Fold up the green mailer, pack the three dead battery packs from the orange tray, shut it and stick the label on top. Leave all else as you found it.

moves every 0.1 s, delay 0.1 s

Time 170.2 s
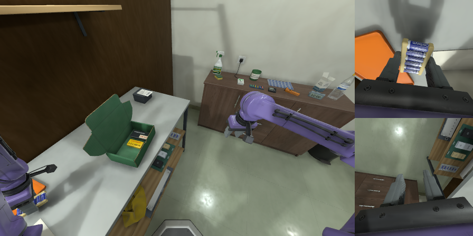C544 R562613338500598521400500501039e623567269 L357644277477595479568501426051e414523280 E500544

L550496509500510500500
L550494510500510499500
L549493512500511499500
L549492514500511499500
L548492515500511499500
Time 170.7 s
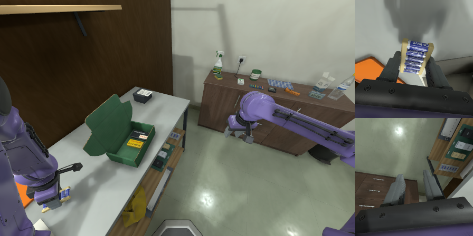C544 R562613338500598521400500501039e623567269 L379642281473595483554501416051e432518278 E500544

L548492517500511499500
L547492518500511499500
L546491520500512499500
L546490522500512499500
L545490525500513499500e522494478
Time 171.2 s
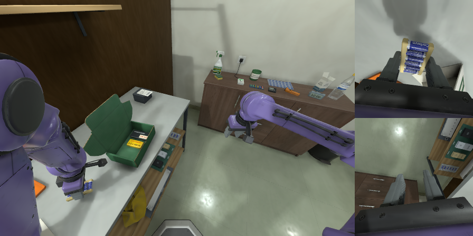C544 R562613338500598521400500501039e623567269 L400638289471595488538500408051e451515271 E500544

L544490528500513499500e512493479
L541490531500514499500e502493483
L539489534500514499500e496494488
L537489538500515499500e488494495
L535489542501516499500e483495501
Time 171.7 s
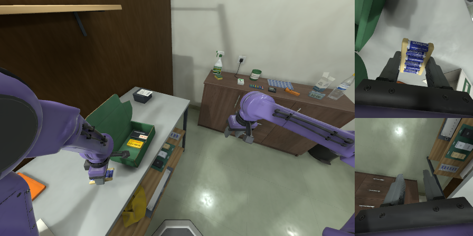C544 R562613338500598521400500501039e623568269 L419634301469595494518500402051e458513263 E500544

L530490548501518499500e484499509
L524491553501519499500e489504515
L517493557500520500500e490508521
L511494558500520500500
L507495551501518500500
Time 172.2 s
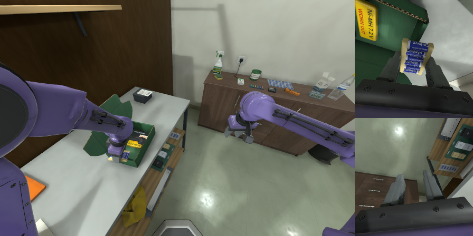C544 R562613338500598521400500501039e623567269 L431630324469595503489500401051e452513267 E500544

L503496540501514500500
L501497523501508500500
L500498510
hold
hold
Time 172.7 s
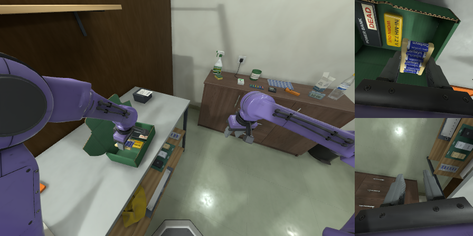C544 R562613338500598521400500501039e623567269 L432629337470595509474500404051e449516274 E500544

L500508500
L499518500
L498530501
L497536501
L497538501
L497535500
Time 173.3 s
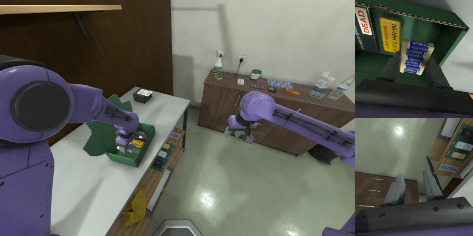C544 R562613338500598521400500501039e623567269 L432638338470595508474500403051e451521280 E500544

L498529500
L499523500
L500518500
L500515500500500500510
L500510499500500500506
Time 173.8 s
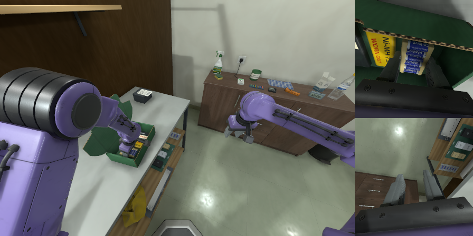C544 R562613338500598521400500501039e623567269 L431651338470595508474500403051e454529288 E500544

L500503500
L501492500e495493496
L501480501
L503467501
L505456501
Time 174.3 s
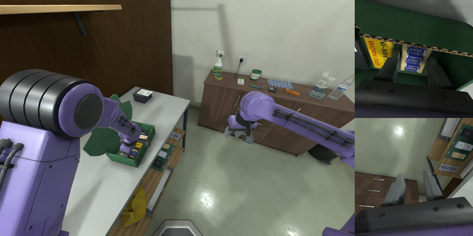C544 R562613338500598521400500501039e623568269 L431649338470595508474500403057e452526286 E500544

L509447500500502500500
L511443498500504500500
L511447494499510499500
L509454491498516499500e480475464
L507462489498520499500e476479466
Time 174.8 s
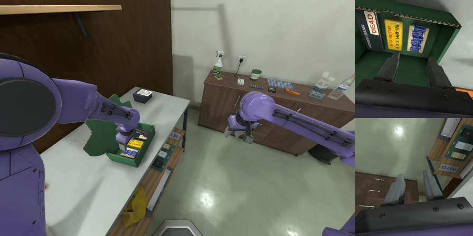C544 R562613338500598521400500501039e623568269 L435628338470595511469501405057e450516273 E500544

L505465488499522500500e475482466
L506467487499522499500
L506468486498522499500e454489471
L506471487498520499500e423500482
L504473490498519499500e406513490
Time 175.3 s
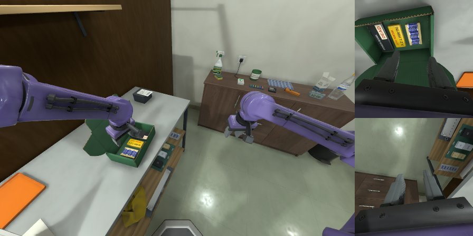C544 R562613338500598521400500501039e623568269 L438612332476596518439500421057e437507258 E500544

R497495498 L502473492499518499494e408524494
R496488494 L502471492499519499500e422531495
R495477488501500500500 L505468490499520500484e436532494
R494468482 L506467489499522500500e449531494
R491459478501500500500 L506467488499522500483e461527494
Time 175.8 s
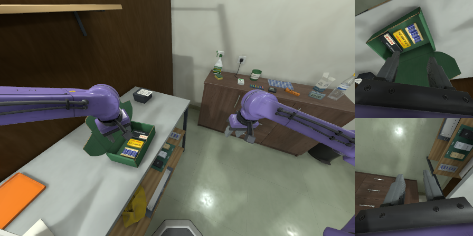C544 R562609336500598521400500501039e624566268 L440598327484596522418499443057e400517253 E500544

R489454476501500500500 L506468489499522499500e469524496
R487452475 L506469489499522499500e474523498
R487452475501500500500 L506469489498522499500e479522500
R488453475 L506470488498521500500e483519501
R490456477 L506472488499520500500e486517502
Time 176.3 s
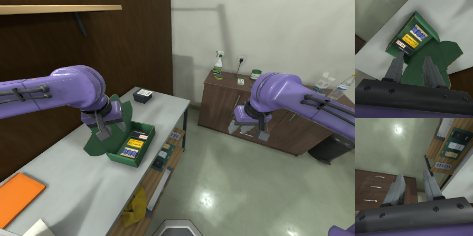C544 R556587324500597524400500501039e623557266 L443582322494597525402500478040e383530252 E500544

R491462480500500500500 L505476489499517499500e489514503
R493471485 L504482491499514499500e492511503
R495481490 L502488494499509500500e496506502
hold
hold
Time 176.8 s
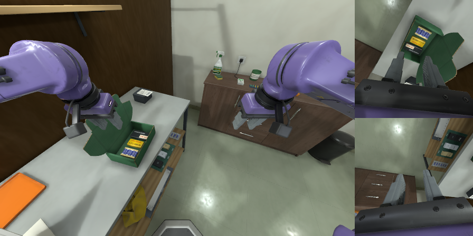C544 R553573317500597524400500501039e621550265 L445573318500597525400500500040e380534252 E500544

R500500500500500500500
hold
L500500500
hold
hold
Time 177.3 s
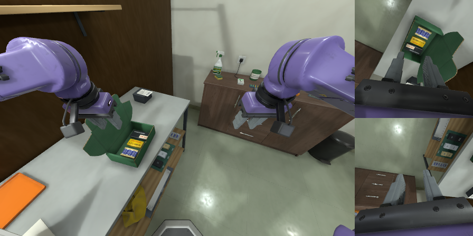C544 R552573317500597524400500501039e620550265 L445573317500597525400500501040e380534252 E500544

B500500493
B500500482
R501500500 B500500468
L502499500 B500500455
R503500499 B500500444
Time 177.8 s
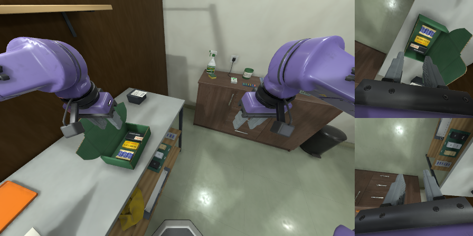C544 R553573317500597524400500501039e620550267 L445573317500597525400500501040e380534250 E500544

L502500501500501500500 B500500435
B500500429
L501500500 B500500425
B500500423
B500500422
